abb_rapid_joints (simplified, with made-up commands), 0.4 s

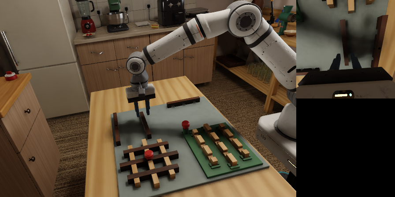R joints 18 39 78 0 64 -109, 657 -193 67, 0 0 -100, 100 1 0, 32. Torso joints 402. Base. Camera 744 516 554, -14 -85 -51, -97 21 -9
MoveAbsJ [18.0,38.6,77.7,0.1,63.7,-108.8], v10, fine, tool0;
g_MoveTo 32.2;
Set_torso [401.6];
Set_base [0.0,0.0,0.0];

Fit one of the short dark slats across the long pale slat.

MoveAbsJ [18.1,40.8,79.6,0.1,59.7,-108.9], v100, fine, tool0;
Set_base [0.1,0.0,0.0];
